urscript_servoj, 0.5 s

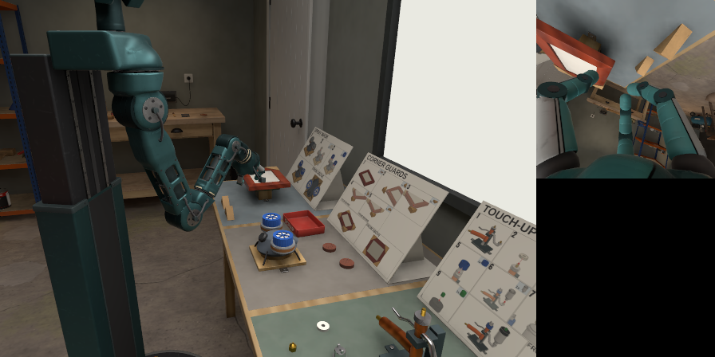R joints -59 12 127 0 -84 -125, 248 431 158, -23 63 -74, -94 -35 0, 34, tips 0 -52 153, 10 6 152, -10 6 153. Torso joints 647. Base. Camera 507 -848 609, -12 94 -33, 99 13 0
servoj([-1.0349, 0.2116, 2.2137, -0.0050, -1.4625, -2.1856])
rq_move(196)
set_thumb([0.000, -0.052, 0.153])
set_index([0.010, 0.006, 0.152])
set_middle([-0.010, 0.006, 0.153])
set_torso([0.647])
set_base([0.000, 0.000, 0.0000])

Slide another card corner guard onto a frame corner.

servoj([-1.0352, 0.2153, 2.2182, -0.0051, -1.4701, -2.1850])
set_thumb([0.000, -0.053, 0.153])
set_index([0.009, 0.005, 0.153])
set_torso([0.610])
set_base([0.000, 0.000, -0.0003])
